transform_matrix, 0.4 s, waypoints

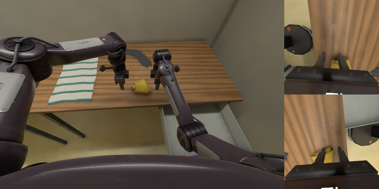R 576 -92 913, 0 0 -100, -100 3 0, 40. L 579 118 908, 1 0 -100, 100 -2 1, 40. Base. Head 0 56. Camera 127 -3 1477, 56 0 -83, 0 -100 0
right matrix: -0.033 -0.999 0.005 0.576 -0.999 0.033 0.005 -0.092 -0.005 -0.005 -1.000 0.913; gripper: 0.040
left matrix: 0.025 1.000 0.007 0.579 1.000 -0.025 0.004 0.118 0.004 0.007 -1.000 0.908; gripper: 0.040
base: 0.000 0.000 0.000
head: 0.002 0.977

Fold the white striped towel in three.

right matrix: -0.033 -0.999 0.004 0.577 -0.999 0.033 0.007 -0.090 -0.007 -0.004 -1.000 0.913
left matrix: 0.025 1.000 0.006 0.580 1.000 -0.025 0.002 0.120 0.002 0.006 -1.000 0.908
base: 0.013 0.052 0.015
head: 0.004 0.978
